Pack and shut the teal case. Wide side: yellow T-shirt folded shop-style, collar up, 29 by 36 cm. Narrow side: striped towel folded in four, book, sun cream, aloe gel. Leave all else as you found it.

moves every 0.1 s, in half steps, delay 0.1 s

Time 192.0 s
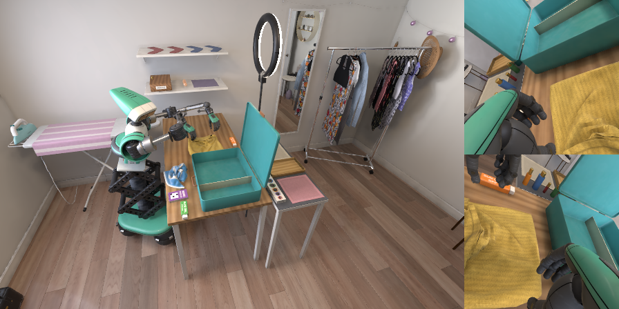C535 R419740647492600502596509473038t515520625i521573625m504573626r488574621l472576609e415683569 L464740686496600503433495574038t515480624i521427625m504427626r487427622l473425609e370708701

R500498500 B501502463
B501502450
L501500498502500501500 B501502445
B502502450
B501501463
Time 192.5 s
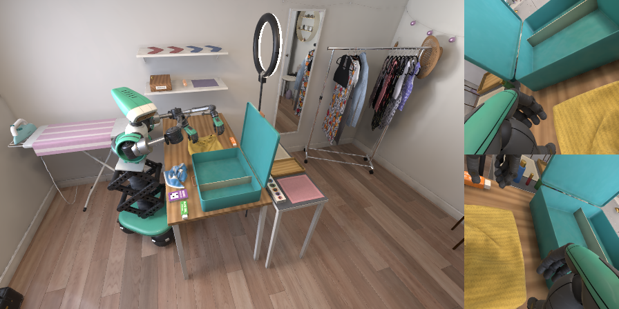C535 R426740633492600503591509460038t515520625i521573625m504573626r488574621l472576609e411683556 L476740666497600504444495583038t515480624i521427625m504427626r487427622l473425609e386708694

B500500482
hold
hold
hold
hold
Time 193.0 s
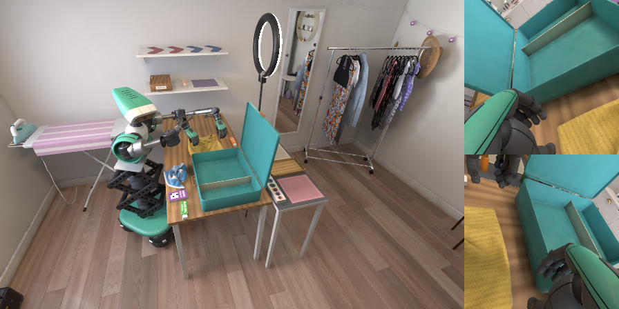C535 R429740626492600504588509454038t515520625i521573625m504573626r488574621l472576609e408683550 L480740655497600505450494586038t515480624i521427625m504427626r487427622l473425609e393707689

hold
hold
hold
R499510502500504500500 L498510495502500501500
R501524503501508503500 L497524490
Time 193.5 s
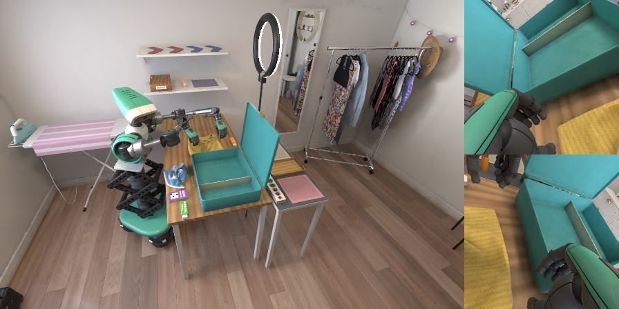C535 R429740626492600504588509453038t515520625i521573625m504573626r488574621l472576609e408683550 L481740655497600505450494586038t515480624i521427625m504427626r487427622l473425609e393707689

R504538506501510503500 L497538486504502501500
R506548507503514503500 L497546484506504502500
R505554508503516503500 L496552482505504504500
R505556508503518503500e505552515 L495556479505502504500
R504558508503518503500e504558517 L495556479507502503500
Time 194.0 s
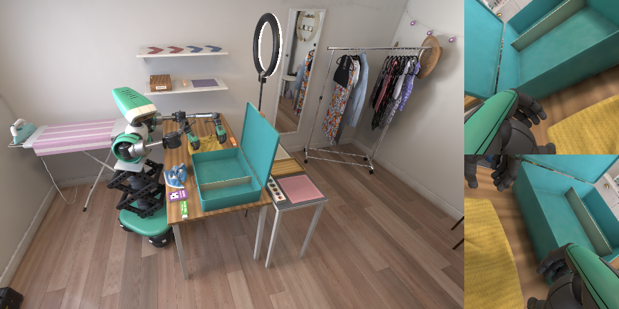C535 R430752628490599507581512443038t515520625i521573625m504573626r488574621l472576609e409689554 L479752651495599509452490587038t515480624i521427625m504427626r487427622l473425609e393712688

R504560508503516503500e501556513 L495558479507502503500
R504558506501514503500e499556508 L496556483
R503556503501512503500e498550510 L496558488502502501500
R501552503502508501500e497544507 L499554491502502501500
R502546501e496544505 L500546496
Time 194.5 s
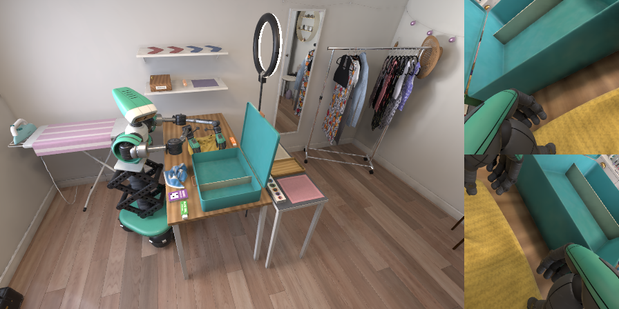C535 R431768630488599510572516433038t515520625i521573625m504573626r488574621l472576609e410705557 L478768646493599514454485587038t515480624i521427625m504427626r487427622l473425609e393718685

R500536500500502500500 L499534497
R498526499500502500500 L498526499
R498512499 L500512500
R500504500
hold
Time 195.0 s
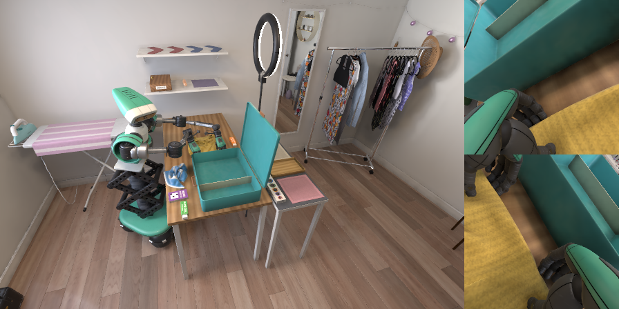C535 R431775630489599511571516432038t515520625i521573625m504573626r488574621l472576609e409712558 L478775646493599514454484587038t515480624i521427625m504427626r487427622l473425609e393721684

hold
Lt501500500
hold
L500502500
Lt501499500
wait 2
R500504500t501501499 L500504500
R500506500i500499500 L500506500
R500508500 L500508500
R500510500 L500510500
Lm500499499
Ri500500501 Li501499500
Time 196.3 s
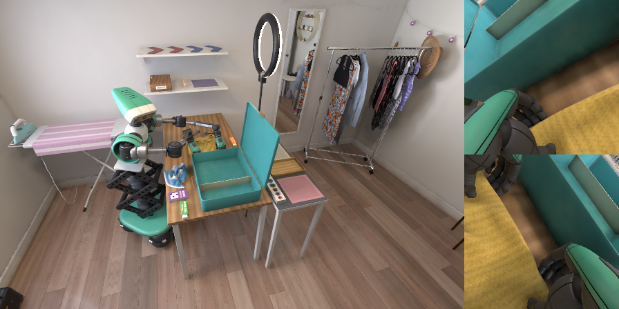C535 R431776630489599511571515432038t515520624i521572625m504573625r488574621l472576609e409712558 L478776646493599514454485587038t515480624i521428625m504427625r487427622l473425609e393721683

Rt501501501
Ri501501501
Lt501498500i501498501m500500501
Rt500504500i500497500m500497500r500498500l500496500 Lt501496500i500500501m500502501r500503500l500502500
Rt500506500i500495500m500495500r500496500l500494500 L499508502t500494500i500503500m500504500r500505500l500504500
R499510504i500494500m500495500r500496500 Li500505500m500505500r500505500
Rt500506500i500494500m500495500r500496500l500495500 Lt500494500m500505500r500505500l500504500
R497510501499500502500t500507500i500494500m500495500r500496500l500495500 Lt501494500i500504500m500505500r500505500l500505500
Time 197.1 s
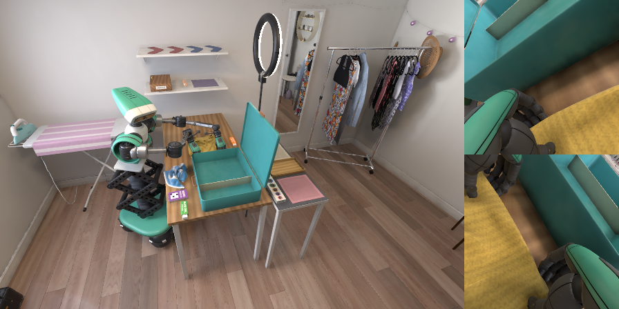C535 R431776630489599511571515432031t515522625i521568626m504568625r488570621l472570609e409712558 L478776646493599514454485587032t514478625i521431625m504431625r487431622l473428609e393721683

Rt500507500i500494500m500495500r500496500l500495500 Lt501493500i500504500m500505500r500505500
Rt500503499i500494500m500495500r500496500l500495500 Lt501498499i500504500m500505500r500505500l500505500
Ri500493500m500494500r500496500l500495500 Li500505500m500505500r500505500l500505500
Ri500493499m500494500r500496500l500496500 Li500505500m500505500r500505500l500506500
R500508500i500492499m500494499r500496500l500495500 Li500505500m500506500r500505500l500506500
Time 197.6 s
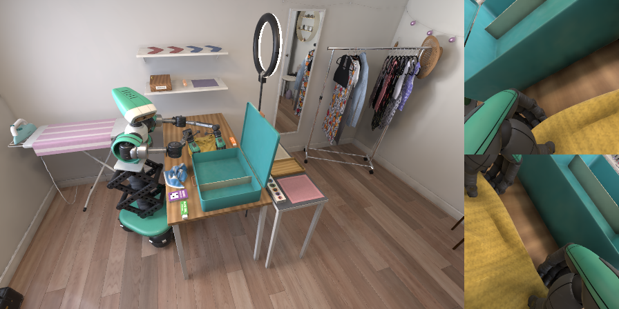C535 R431776630489599511571516431022t515523625i521561626m504560626r488564621l472562609e409712558 L478776646493599514454484587025t514478624i521438625m504439626r487439622l473436610e393721683

Ri500493500m500494500r500496500l500495500 Lt501498500i500505500m500506500r500505500l500506500
Rt500503500i500494500m500494500r500496500l500495500 Li500505500m500506500r500506500l500506500
Ri500492499m500495500r500496500l501495500 Li500505500m500506500r500506500l500506500
Ri500492498m500494499r500496500l501495500 Li500506500m500506499r500506500l500506500
Rt500506499i499496498m500498499r500494500l500494500 Li500506500m500507499r500506500l500506500
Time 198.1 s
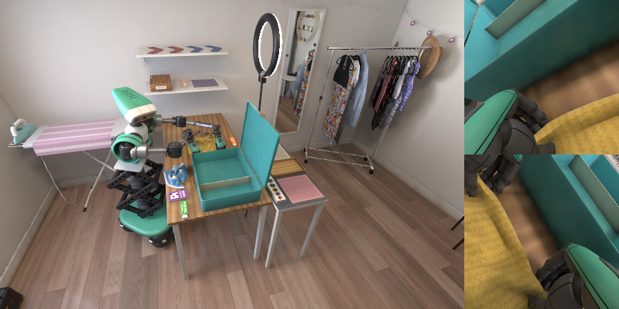C535 R431776630489599511571516431015t515523625i522553626m504552626r488557621l472554609e409712558 L478776646493599514454484587018t515479625i521445626m504447626r487447622l472446610e393721683

Rt501522495i498490496m500495497r500490500 Li500507499m500506499
Rt503536487i498483492m501492495 Lt501493500i500503499m501502499r500503499
Rt505544481i498478489m501489494 Lt502477495i499510496m501505497
Lt504462488i498517492m501510495
Ri499477489m501489495 Lt506454480i497521489m501513493
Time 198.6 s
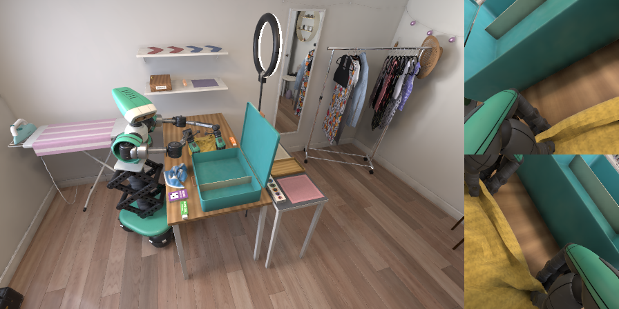C535 R430776630489599511571516432003t515531624i520549625m503549624r488547622l472549609e409712558 L478776646493599514454484587007t514474624i521453624m504452625r487452622l472451610e393721683

Rt505539481i498476488m503488495 L501508503i497521489m502512494
Rm501487494 Lt506459481i497523488
Rt505541481i497477488 L500508504
R500508500t505541480 Lt506458480
Rt505542480
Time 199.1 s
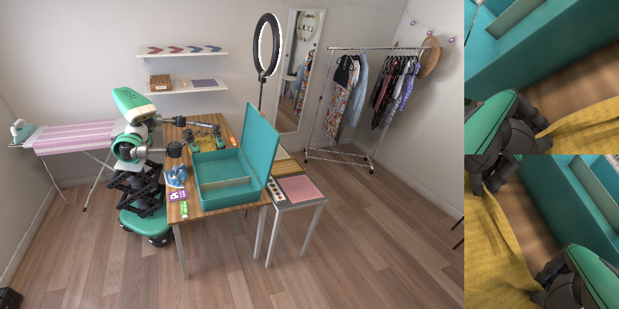C535 R431776630489599511571516431002t516531624i521548625m505548625r488547622l472549609e409712558 L478776646493599514454484587003t514469624i522451625m503451626r487452622l472451610e393721683

R499508502
L500510504
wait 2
R499510502 L500510504
hold
L500510506
R499510504
hold
Re497514501
L500510506
hold
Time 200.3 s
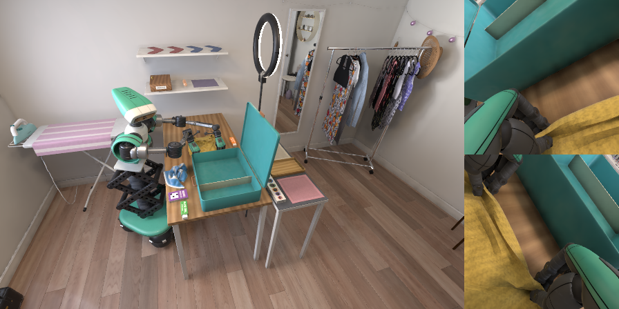C535 R430776630489599511571516431002t516531624i522549625m505548626r488547622l472549609e409713558 L478776646493599514454485587003t514469624i522451625m503451626r487452622l472451610e393721684

hold
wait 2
R499500504 L500500506
R497488507498498499500 L498488510498498499500
R497474509497498497500 L498472512496496499500
R494460511495498496500 L496460511494498498500
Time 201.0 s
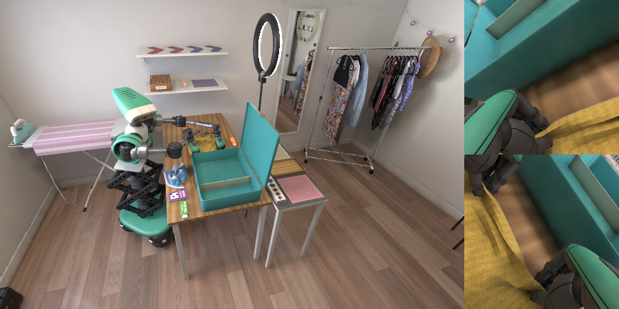C535 R430775631489599511571516432002t516532624i522549625m505548626r488547622l472549609e409713559 L478775647493599514453485587003t514469624i522451625m503451626r487452622l472451610e392721685

R494452511495498496500 L495454509494498498500
R495454509497498497500 L497454509496498499500e491478518
R497456509497498497500 L497454509496498499500
R497458507497498497500 L497458509496498499500
R498468506497498497500 L497466507496498499500
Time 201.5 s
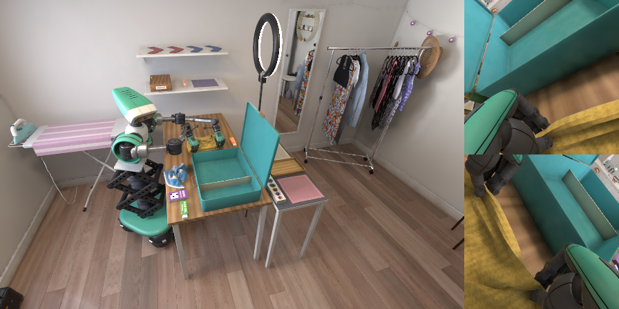C535 R429763633492599507573511433002t516532624i522549625m505548626r488547622l472549609e408707562 L477763650495599509451489587003t514469624i522451625m503451626r487452622l472451610e390717690

R498476506 L498476506
R497488503 L499488502
R498496499
hold
hold
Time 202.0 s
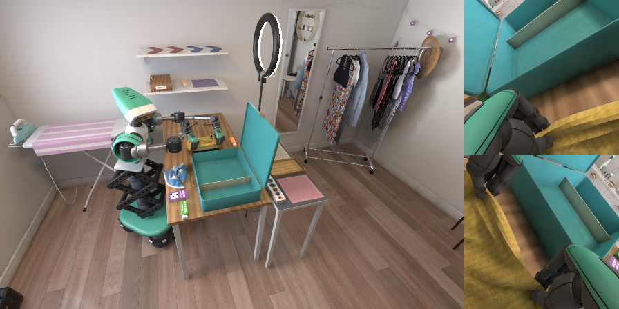C535 R429757634493600506574509433002t516532624i522549625m505548626r488547622l472549609e408705564 L476758651495600508450491586003t514469624i522451625m503451626r487452622l472451610e390715691

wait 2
R500500500
hold
R499498502 L498496499
R497484503499498497500e499474504 L497484501499500497500
R496468505e497456507 L498470506497500497500
R495454509497498497500e494460515 L497454507494498498500
R494446511495498496500e490454520 L495444509494498498500
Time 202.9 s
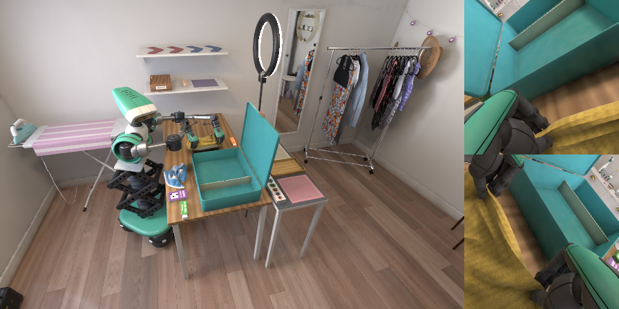C535 R429754635495600505574507434002t516532624i522549625m505548626r488547622l472549609e407700564 L476754651496600507450492587003t514469624i522451625m503451626r487452622l472451610e389714692

R493440512495496496500e487446517 L494438511495498496500
R494436511496496494500e486448514 L494436511493498495500
R492436510496496494500e484448515 L494438511493498497500
R495438509496496494500e482450515 L497440509494498498500
R497438507496496494500e482458513 L497438507495498496500
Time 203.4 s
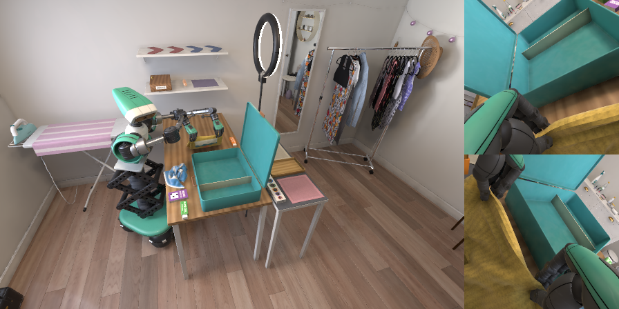C535 R427738638499600501576501436002t516532624i522549625m505549626r488547622l472549609e404687569 L475738654499600501449499586003t514469624i522451625m503451626r487452622l472451610e388710696

R496438505496496494500e479454509 L495436507493498495500e499486504
R495440502494496493500e478452507 L495440509493498495500e498486506
R497438501494494493500e479458505 L497440509493498495500e498478506
R497436501496494494500e478458507 L497436509493496495500
R497438501496494494500e473454503 L495438507493496495500
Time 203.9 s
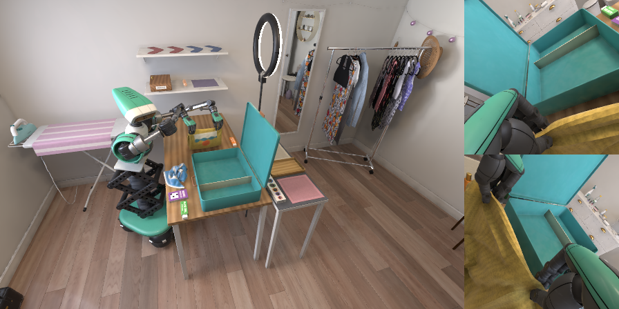C535 R427721639505600496579493439002t516532624i522549625m505549626r488547622l472549609e398674571 L474722656504600495447506585003t514469624i522451625m503451626r487452622l472451610e387704697

R497438501495492492500e473456505 L495438507493496495500
R497438501495492492500 L495438507491494495500
R496438500495492492500e477468504 L495438507491494495500m502514492
R497438501496492492500e470460501 L495440507493494495500
R497438501496492492500e470462500 L495436507493492495500
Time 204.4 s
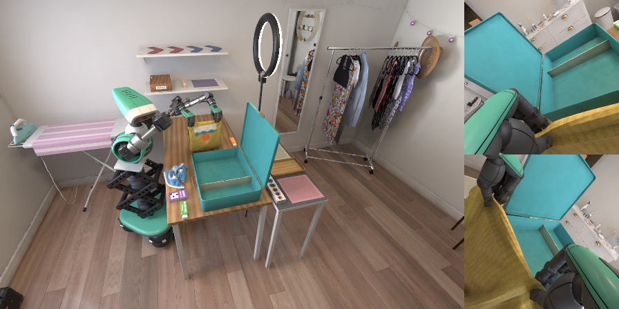C535 R427704639512599491582485445002t516533624i522550625m505549626r488547622l472549609e392664572 L474705658509599488444515581003t514469624i522451625m504451627r487452622l472451610e386699698

R496438499496490492500e475468497 L495438507493492495500
R496440499496490494500 L495438507495492496500
R500440496498488495500 L495440507495492496500
R503440491498486493500 L497440507495490496500
R507440488498486493500 L495440507496488494500
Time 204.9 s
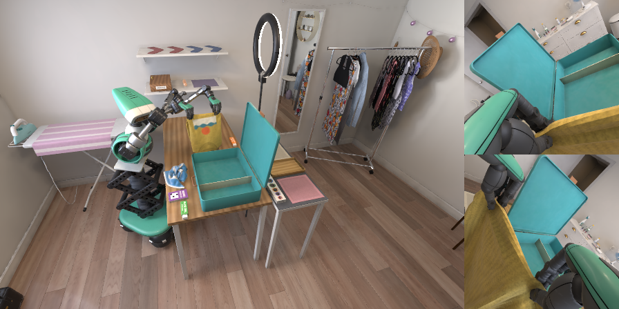C535 R427688639519598489586478453002t516533624i522550626m505549626r488547622l472549609e385655571 L473688660514598483438522576003t514468624i522451625m505451627r487452622l472451610e386693698

R506440483498484495500 L493440508496488494500
R507442481498484495500 L494442511497486497500
R506452483498486495500 L495452507497488497500
R507464486499490497500e492484480 L496464505499492497500
R505480493501494498500 L499480504498494499500
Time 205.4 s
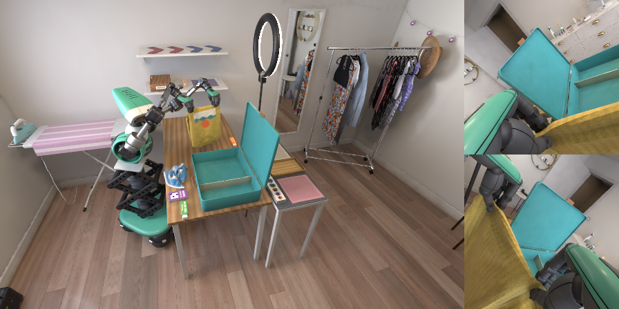C535 R429672635525596490590473466002t517533624i522550626m505549626r488547622l472549609e384650565 L472673662519596481431527567003t514468624i522451625m505450627r487452622l472451610e385687697

hold
L500500500500500500500
hold
hold
hold
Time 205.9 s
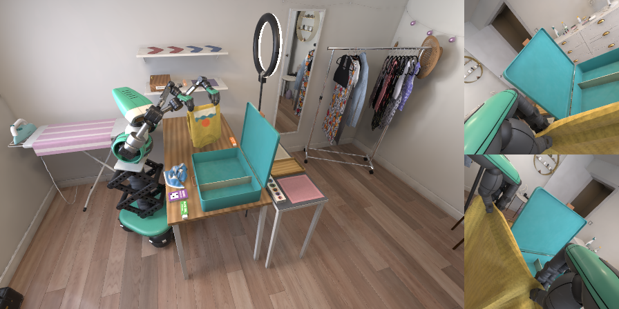C535 R430670634526596491591472469002t517533624i522550626m505549626r488547622l472549609e383649563 L472670662520596481430527565003t514468624i522451625m505450627r487452622l472451610e385685696

hold
hold
hold
hold
hold
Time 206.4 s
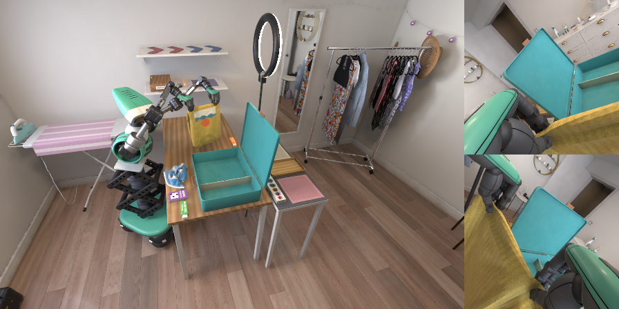C535 R430670634526596491591472468002t517533624i522550626m505549626r488547622l472549609e383649563 L472670662520596481430527566003t514468624i522451625m505450627r487452622l472451610e385685696

hold
hold
hold
hold
hold
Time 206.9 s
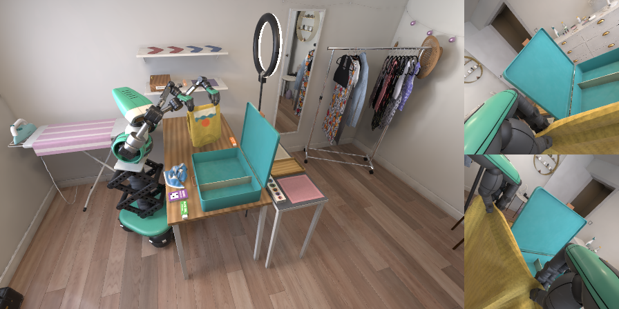C535 R430670634526596491591472468002t517533624i522550626m505549626r488547622l472549609e383649563 L472670662520596481430527566003t514468624i522451625m505450627r487452622l472451610e385685696

hold
hold
hold
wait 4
R503492493500494500500 L497492503499496497500
R509484488499490497500 L493484508499490497500
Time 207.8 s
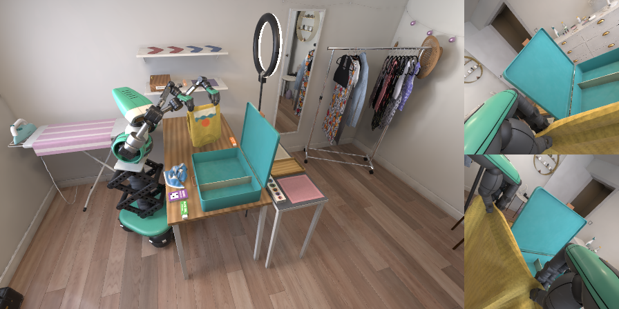C535 R430670634526596491591472468002t517533624i522550626m505549626r488547622l472549609e383649563 L472670662520596481430527566003t514468624i522451625m505450627r487452622l472451610e385685696

R513476481500486496500 L492476510499486497500e482488515
R515472478500482496500 L490472509497484497500e485490512
R517472477499480497500 L488472510497482497500e486492514
R519474477499480497500 L488474508499480497500
R521476478500480496500 L491476507499480497500
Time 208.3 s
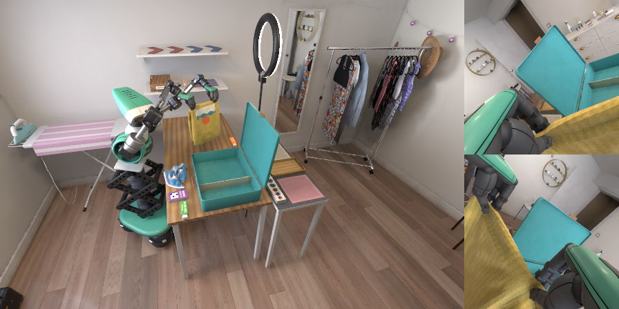C535 R434664630530595494594470482002t517533624i522550626m505549626r488547622l472549609e385647554 L470665665525595482422530555003t514468624i522451625m505450627r487452622l472451610e381684700

R521478478501480496500 L490480505499480497500
R522480476501480498500 L491480501499482497500
R522482476501480498500 L490482498499482497500
R521486478501478498500 L491484497498480499500
R523486479501478498500 L491486497500480500500
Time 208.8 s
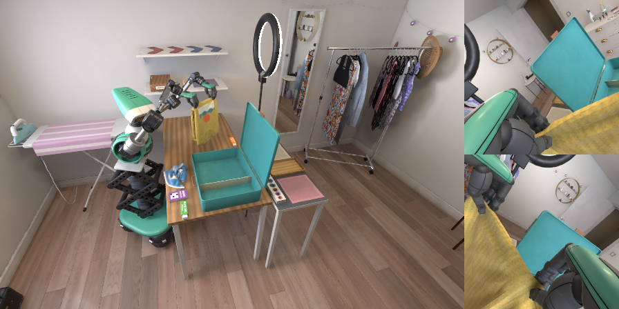C535 R440659624533595500595467500002t517533624i522550626m505549626r488547622l472549609e388648543 L467659666530594486414533540003t513468624i522451625m505450627r487452622l472451610e378682702

R525486479501480498500 L489488496501482498500
R525488479501480498500 L489488496501482498500
R525490479501480498500e508512462 L489490496498480499500
R525492477501480498500e507512464 L488492493498480499500
R525494477501480498500e510516467 L488494493501482498500
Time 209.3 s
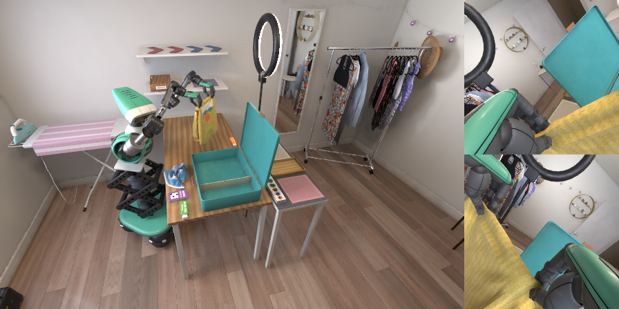C535 R447656619533594507592466518001t518533624i522550626m505549626r488547622l472549609e391651533 L465656665533594492409534523003t513468624i522451625m505450627r487452622l472451610e377680703

R527496478500480500500e511518470 L486496493500482500500
R529498479500482500500 L486498491500480500500
R527496480501482498500 L488498487500480500500
R527498478500482500500 L487498484500480500500
R529498479502484501500 L485498482500480500500
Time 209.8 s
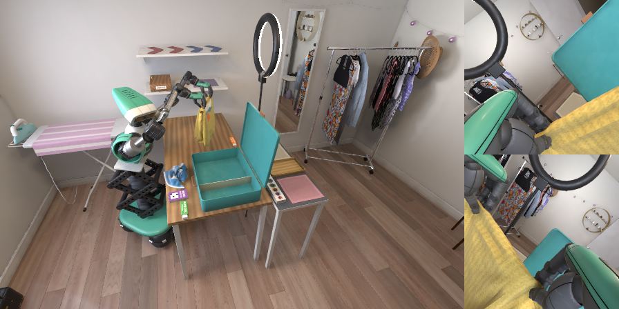C535 R455655613532594512587466535001t518533624i522550626m505549626r488547622l472549609e394656525 L462655663534594498406534506003t513468624i522451625m505450627r487452622l472451610e376678703

R525500484502488501500 L487500484502484501500
R517500489500490500500 L490500488502488501500
R509498493 L494498493500492500500
R501496496501498498500
R498498499
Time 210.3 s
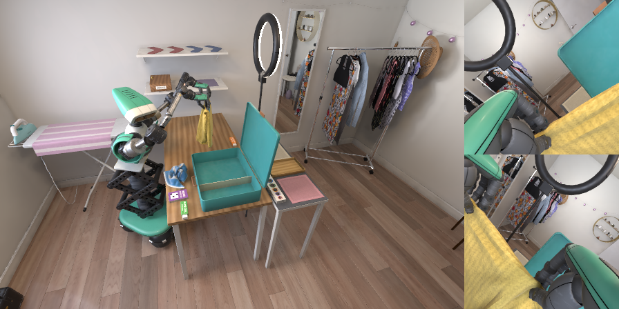C535 R461655609530594516583466544001t518533624i522550626m505549626r488547622l472549609e396660522 L459655659534594503406534493003t512468624i522451625m505450627r487452622l472451610e376676701

hold
hold
hold
hold
hold
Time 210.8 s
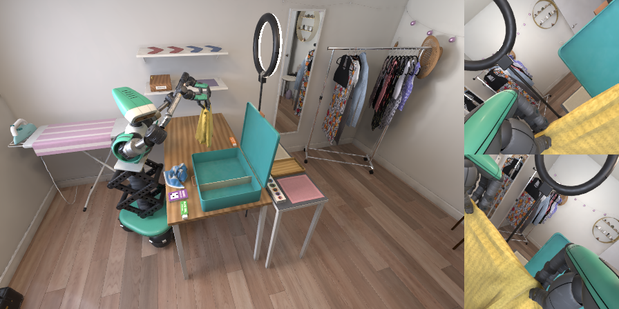C535 R461655609531594516583465544001t518533624i522550626m505549626r488547622l472549609e396660522 L459655660534594503406534493003t512468624i522451625m505450627r487452622l472451610e376676701

hold
hold
B501496502
B502486507
B504472514
